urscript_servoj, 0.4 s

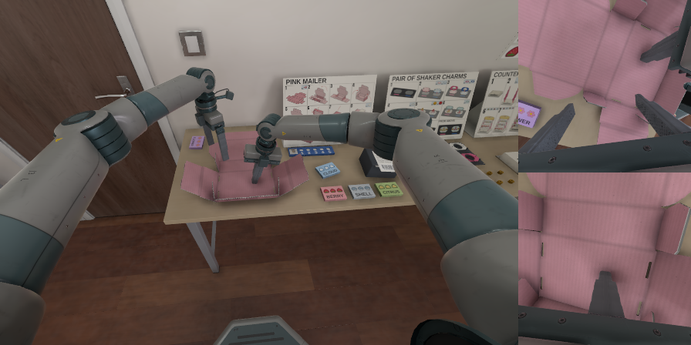R joints 79 20 -101 79 -91 63 -122, 667 -37 15, 0 21 -98, 1 -98 -21, 0. L joints 81 12 -82 51 86 -92 -22, 752 100 116, -11 -6 -99, -86 -49 13, 119. Torso joints 735. Base. Head -5 48. Camera 135 -7 658, 66 -6 -75, -9 -100 0
servoj([1.3875, 0.3503, -1.7632, 1.3739, -1.5848, 1.1013, -2.1301]) # right
rq_move(255) # right
servoj([1.4141, 0.2109, -1.4351, 0.8839, 1.4995, -1.6006, -0.3908]) # left
rq_move(17) # left
set_torso([0.735])
set_base([0.000, 0.000, 0.0000])
set_head([-0.0887, 0.8385])

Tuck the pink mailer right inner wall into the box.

servoj([1.3634, 0.3377, -1.7679, 1.3391, -1.5866, 1.0896, -2.1526]) # right
rq_move(252) # right
servoj([1.4109, 0.1873, -1.4502, 0.8357, 1.4819, -1.6394, -0.9114]) # left
rq_move(7) # left
set_torso([0.734])
set_base([0.000, 0.000, 0.0001])
